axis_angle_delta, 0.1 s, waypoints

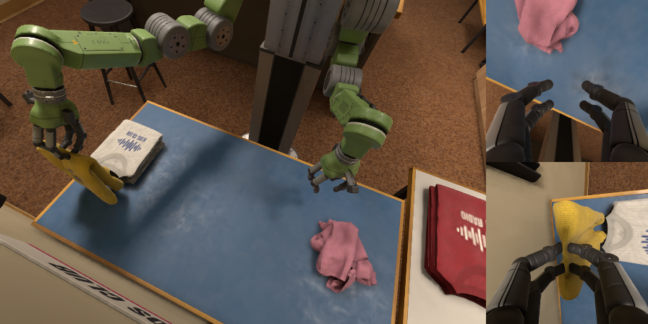R 708 -390 1060, 40 0 -92, -92 0 -40, 2, tips 19 -11 145, 18 7 143, -18 8 144, -18 -8 144. L 443 282 986, 1 0 -100, 49 -87 0, 44, tips 18 30 147, 18 -30 147, -18 -30 147, -18 30 147. Base. Camera 858 158 1615, -50 -17 -85, -41 91 6

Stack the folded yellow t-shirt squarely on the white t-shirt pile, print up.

right position: -0.4 -0.2 -0.7; rotation: 0.22 0.97 0.11 1.9; gripper: 0.0; thumb: 0.0 2.0 -1.1; index: 0.0 -2.8 -1.7; middle: 0.0 -3.0 -1.9; ring: 0.0 3.0 -1.9
left position: -0.1 0.0 -0.1; gripper: 4.3; thumb: 0.0 0.0 0.0; index: 0.0 0.0 0.0; middle: 0.0 0.0 0.0; ring: 0.0 0.0 0.0
base: 0.0 0.0 0.0
